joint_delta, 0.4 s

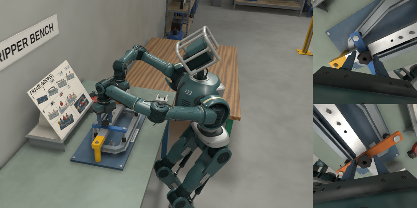R joints 114 47 -100 105 -72 94 20, 434 -199 168, 0 0 -100, 61 -79 0, 50. L joints 101 4 -87 51 -84 100 -21, 566 24 169, 0 1 -100, -94 -35 -1, 50. Torso joints 335. Base. Camera 779 1351 1086, -30 -80 -51, -95 32 5

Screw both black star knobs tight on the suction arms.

R470500538496487524008500 L505497490494512497993500 T499 B500500500
